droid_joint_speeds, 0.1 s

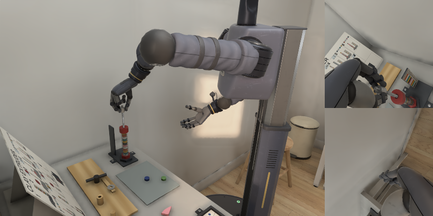R joints -60 19 -12 127 -69 -15 -124, 272 -201 96, 94 32 11, 20 -25 -95, 96, tips 15 -12 123, 21 106 124, 4 106 125, -13 107 122, -28 104 102. L joints 103 32 -112 114 56 -79 106, 532 115 255, 0 0 -100, -96 -29 0, 9, tips 15 -34 124, 24 -57 125, 6 -59 125, -10 -40 60, -21 -40 55. Torso joints 727. Base. Camera 279 1027 638, 9 -92 -38, -100 -10 0

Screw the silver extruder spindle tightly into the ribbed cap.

[-0.02, -0.03, 0.01, 0.00, -0.04, 0.03, 0.02, 0.00, 0.000, 0.000, 0.000, 0.000, 0.000, 0.000, 0.000, 0.000, 0.000, 0.000, 0.000, 0.000, 0.000, 0.000, 0.000, 0.13, 0.49, -0.21, 0.17, -0.12, 1.23, -1.51, 1.00, 0.000, 0.000, 0.000, 0.000, 0.000, 0.000, 0.000, 0.000, 0.000, 0.000, 0.000, 0.000, 0.000, 0.000, 0.000, 0.001, 0.000, 0.000, 0.00]
